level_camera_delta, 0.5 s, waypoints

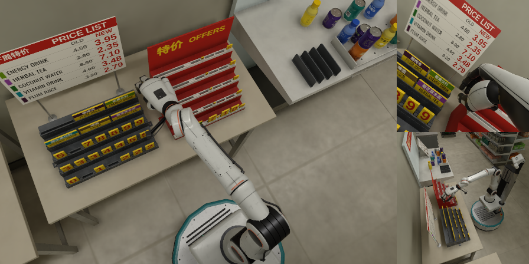R -97 1136 572, -21 92 32, -50 -38 77, 12, tips 24 69 172, 30 104 178, 5 100 178, -13 47 95, -28 47 89. Base. Camera 1353, 9 93 36, 100 -9 0

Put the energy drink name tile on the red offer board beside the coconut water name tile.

R407517501501501502499t500500500m500500501r499500500l501500500 B500500500
